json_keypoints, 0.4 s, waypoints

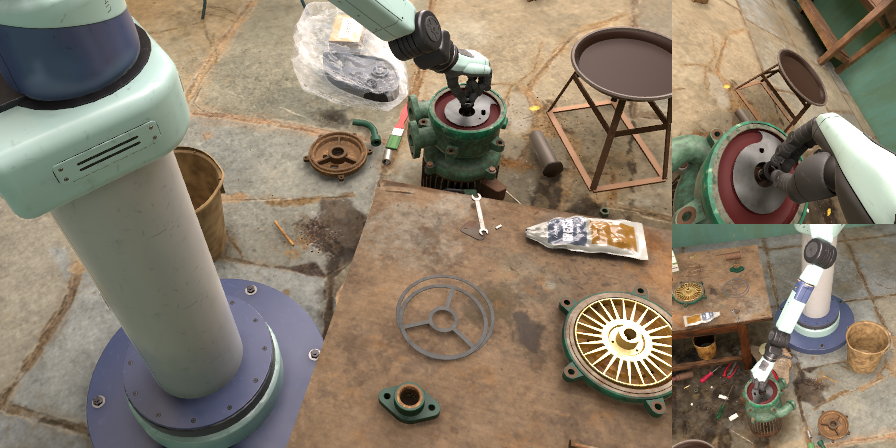R 711 78 335, 10 -9 -99, 99 -9 10, 2, tips 15 39 124, 24 56 126, 7 56 125, -10 40 66, -22 39 60. Camera -54 -648 1187, 32 55 -77, 82 -57 -6
{"arm": {"points": [699.7, 88.2, 454.1, 700.3, 78.7, 334.0, 722.1, 76.7, 336.3], "thumb": [15.2, 38.6, 124.2], "index": [23.7, 55.6, 125.8], "middle": [6.6, 55.5, 124.9], "ring": [-10.0, 40.5, 65.7], "little": [-21.7, 39.5, 59.9]}}

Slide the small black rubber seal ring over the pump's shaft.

{"arm": {"points": [699.2, 88.4, 448.2, 699.5, 78.4, 328.1, 721.9, 76.3, 330.5], "thumb": [13.8, 37.9, 124.5], "middle": [6.6, 56.1, 125.2], "ring": [-10.0, 40.4, 66.0], "little": [-21.4, 39.5, 60.1]}}
